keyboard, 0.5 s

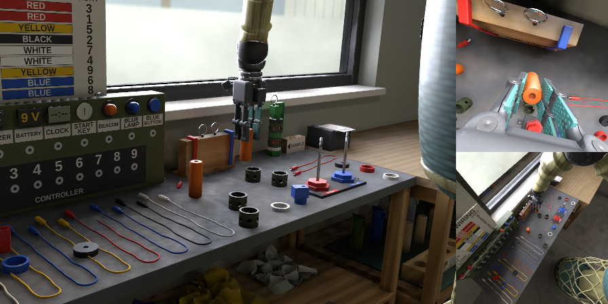R 66 296 1397, 0 100 1, 73 -1 68, 30. Base. Camera 423, 1 24 97, 100 -5 0

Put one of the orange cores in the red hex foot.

> d80 r56 s43 x9
